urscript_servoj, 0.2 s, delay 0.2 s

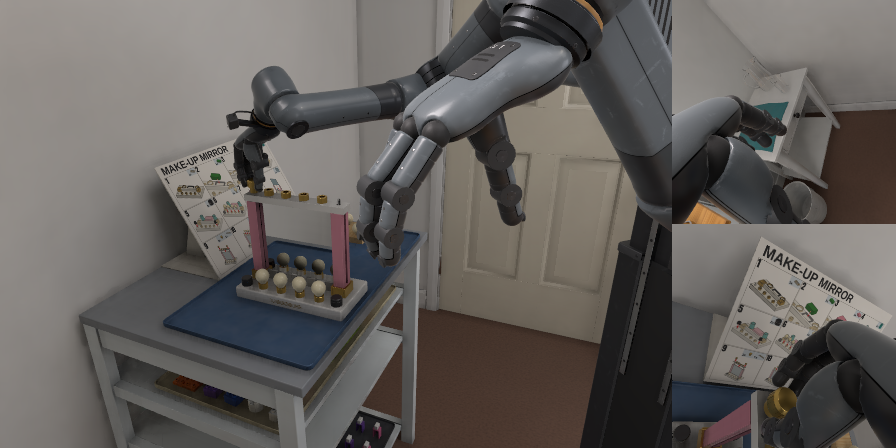R joints 8 47 -15 96 10 -89 88, 530 -488 1035, -1 0 -100, 32 -95 0, 30, tips 16 23 123, 26 70 125, 6 70 124, -13 40 67. L joints 5 1 -12 140 -7 -109 10, 453 204 1198, 0 0 -100, -100 0 0, 96, tips 17 13 122, 29 -106 123, 6 -107 125, -18 -107 121. Torso joints 868. Camera 627 522 1346, -24 -89 -38, -96 28 -4
servoj([0.1324, 0.8136, -0.2684, 1.6714, 0.1715, -1.5571, 1.5435]) # right
rq_move(174) # right
set_thumb([0.016, 0.023, 0.123]) # right
set_index([0.026, 0.070, 0.125]) # right
set_middle([0.006, 0.070, 0.124]) # right
set_ring([-0.013, 0.040, 0.067]) # right
servoj([0.0939, 0.0093, -0.2088, 2.4400, -0.1234, -1.8937, 0.1669]) # left
rq_move(0) # left
set_thumb([0.017, 0.013, 0.122]) # left
set_index([0.029, -0.106, 0.123]) # left
set_middle([0.006, -0.107, 0.125]) # left
set_ring([-0.018, -0.107, 0.121]) # left
set_torso([0.868])

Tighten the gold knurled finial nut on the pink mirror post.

servoj([-0.0972, 1.1071, -0.2002, 1.7958, 0.6030, -0.9099, 0.7852]) # right
set_thumb([0.017, 0.024, 0.123]) # right
set_index([0.025, 0.070, 0.125]) # right
servoj([0.0965, 0.0094, -0.2098, 2.4410, -0.1248, -1.8967, 0.1675]) # left
